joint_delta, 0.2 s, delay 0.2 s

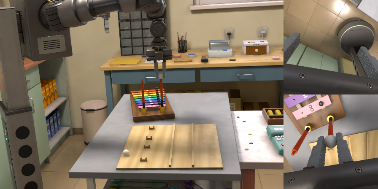R joints 105 48 -117 114 -72 3 -82, 471 -342 1005, 0 0 -100, 83 -56 1, 21. L joints 129 38 -124 109 -72 25 136, 497 308 1156, 0 0 -100, -34 -94 0, 110. Torso joints 815. Base. Camera -386 -1871 1413, 43 86 -27, 89 -46 -7

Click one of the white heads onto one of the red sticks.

R496498499498502498500491 L499500500501500499500500 B500500500
